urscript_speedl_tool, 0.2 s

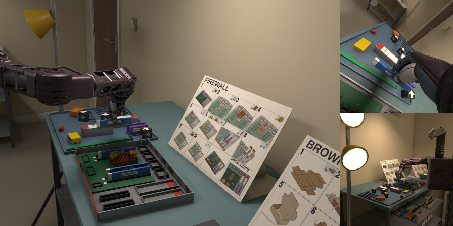R -187 448 1131, 0 100 0, -40 -1 92, 1, tips 13 33 105, 20 47 106, 5 47 106, -9 36 47, -18 35 43. Base. Camera 554, 1 34 94, 100 -4 0

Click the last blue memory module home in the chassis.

speedl(in_tool([0.055, -0.218, 0.016, 0.00, 0.00, 0.00]), a=5)
rq_move(255)
set_thumb([0.000, 0.000, 0.000])
set_index([0.000, 0.000, 0.000])
set_middle([0.000, 0.000, 0.000])
set_ring([0.000, 0.000, 0.000])
set_little([0.000, 0.000, 0.000])
set_base([0.000, 0.000, 0.00])
